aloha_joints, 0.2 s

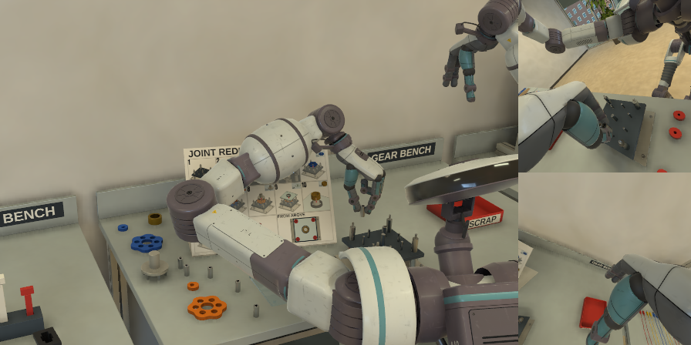R joints 149 41 -56 92 -102 113 -135, 720 -222 459, 0 0 -100, 100 0 0, 119, tips 21 -13 152, 30 130 154, 6 130 155. L joints 133 42 -75 104 130 -83 -51, 627 48 162, -2 -4 -100, 46 89 -4, 1, tips 21 -42 153, 24 -70 155, 9 -56 80. Torso joints 246. Base. Camera -961 575 959, 91 -14 -39, -14 -99 2
[2.316, 0.741, -1.304, 1.812, 2.261, -1.441, -0.896, 0.01, 0.021, -0.042, 0.153, 0.024, -0.070, 0.155, 0.009, -0.056, 0.080, 2.599, 0.721, -0.978, 1.611, -1.784, 1.976, -2.361, 1.00, 0.021, -0.013, 0.152, 0.030, 0.130, 0.154, 0.006, 0.130, 0.155, 0.246, 0.000, 0.000, 0.000]

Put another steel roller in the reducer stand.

[2.288, 0.694, -1.324, 1.786, 2.233, -1.423, -0.936, 0.00, 0.022, -0.048, 0.152, 0.025, -0.064, 0.153, 0.009, -0.055, 0.081, 2.600, 0.720, -0.978, 1.612, -1.783, 1.976, -2.359, 1.00, 0.021, -0.013, 0.152, 0.030, 0.130, 0.154, 0.006, 0.130, 0.155, 0.246, 0.000, 0.000, 0.000]
